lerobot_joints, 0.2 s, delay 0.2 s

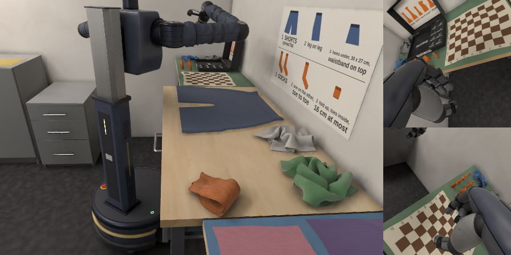R joints 92 40 -74 103 92 -70 5, 523 -66 400, 0 0 -100, 51 86 0, 27, tips 15 17 124, 15 76 126, 7 43 74, -10 40 66, -21 39 59. L joints 62 69 -47 129 77 -76 26, 451 225 351, 0 -1 -100, -86 51 -1, 20, tips 15 -29 124, 21 -64 125, 4 -65 125, -13 -65 121, -27 -67 109. Torso joints 699. Base. Camera -887 -905 624, 77 46 -45, 53 -85 4
{"right_j1.pos": 91.6, "right_j2.pos": 39.9, "right_j3.pos": -73.5, "right_j4.pos": 103.2, "right_j5.pos": 92.0, "right_j6.pos": -70.1, "right_j7.pos": 5.2, "right_grip.pos": 29, "right_thumb_x.pos": 14.9, "right_thumb_y.pos": 17.2, "right_thumb_z.pos": 124.4, "right_index_x.pos": 15.3, "right_index_y.pos": 76.0, "right_index_z.pos": 125.5, "right_middle_x.pos": 6.7, "right_middle_y.pos": 43.4, "right_middle_z.pos": 74.1, "right_ring_x.pos": -9.9, "right_ring_y.pos": 40.2, "right_ring_z.pos": 66.0, "right_little_x.pos": -21.2, "right_little_y.pos": 39.3, "right_little_z.pos": 59.4, "left_j1.pos": 62.2, "left_j2.pos": 68.8, "left_j3.pos": -46.6, "left_j4.pos": 129.4, "left_j5.pos": 77.1, "left_j6.pos": -75.7, "left_j7.pos": 26.1, "left_grip.pos": 21, "left_thumb_x.pos": 15.0, "left_thumb_y.pos": -28.9, "left_thumb_z.pos": 124.2, "left_index_x.pos": 20.6, "left_index_y.pos": -64.1, "left_index_z.pos": 125.4, "left_middle_x.pos": 4.0, "left_middle_y.pos": -64.7, "left_middle_z.pos": 125.3, "left_ring_x.pos": -12.7, "left_ring_y.pos": -65.4, "left_ring_z.pos": 121.4, "left_little_x.pos": -27.4, "left_little_y.pos": -67.4, "left_little_z.pos": 109.4, "t1.pos": 698.8, "forward.pos": 0.0, "left.pos": 0.0, "turn_left.pos": 0.0}

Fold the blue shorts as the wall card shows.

{"right_j1.pos": 91.7, "right_j2.pos": 39.9, "right_j3.pos": -73.5, "right_j4.pos": 103.3, "right_j5.pos": 92.0, "right_j6.pos": -70.1, "right_j7.pos": 5.3, "right_grip.pos": 29, "right_thumb_x.pos": 14.9, "right_thumb_y.pos": 17.3, "right_thumb_z.pos": 124.4, "right_index_x.pos": 15.3, "right_index_y.pos": 76.0, "right_index_z.pos": 125.5, "right_middle_x.pos": 6.7, "right_middle_y.pos": 43.4, "right_middle_z.pos": 74.2, "right_ring_x.pos": -10.0, "right_ring_y.pos": 40.2, "right_ring_z.pos": 65.6, "right_little_x.pos": -21.0, "right_little_y.pos": 39.3, "right_little_z.pos": 59.4, "left_j1.pos": 62.2, "left_j2.pos": 68.7, "left_j3.pos": -46.6, "left_j4.pos": 129.3, "left_j5.pos": 77.4, "left_j6.pos": -75.6, "left_j7.pos": 25.6, "left_grip.pos": 21, "left_thumb_x.pos": 15.5, "left_thumb_y.pos": -28.5, "left_thumb_z.pos": 124.5, "left_index_x.pos": 20.5, "left_index_y.pos": -64.2, "left_index_z.pos": 125.4, "left_middle_x.pos": 4.0, "left_middle_y.pos": -64.7, "left_middle_z.pos": 125.3, "left_ring_x.pos": -12.7, "left_ring_y.pos": -65.6, "left_ring_z.pos": 121.3, "left_little_x.pos": -27.3, "left_little_y.pos": -67.4, "left_little_z.pos": 109.4, "t1.pos": 698.8, "forward.pos": 0.0, "left.pos": 0.0, "turn_left.pos": -13.8}
